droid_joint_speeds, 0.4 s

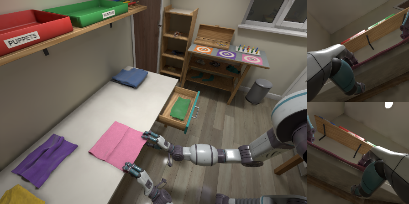R joints 17 14 -15 89 26 39 -14, 698 -173 776, 98 10 -17, 17 -2 98, 57, tips 21 20 153, 30 97 155, 6 97 154. L joints 28 20 -42 86 -123 -50 138, 702 47 777, 98 -12 -18, -18 0 -98, 57, tips 22 -20 153, 30 -97 155, 6 -97 155. Torso joints 479. Base. Camera 462 324 1649, 26 -68 -68, -92 -39 4

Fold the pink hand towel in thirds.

[-0.04, 0.00, 0.00, 0.04, 0.00, 0.00, -0.01, 0.56, 0.000, 0.000, 0.000, 0.003, -0.003, 0.000, 0.002, -0.001, 0.002, -0.04, 0.02, -0.01, 0.04, 0.00, -0.01, -0.02, 0.54, 0.000, 0.000, 0.000, 0.000, 0.000, -0.002, 0.002, 0.003, 0.001, 0.000, 0.000, 0.000, 0.000]
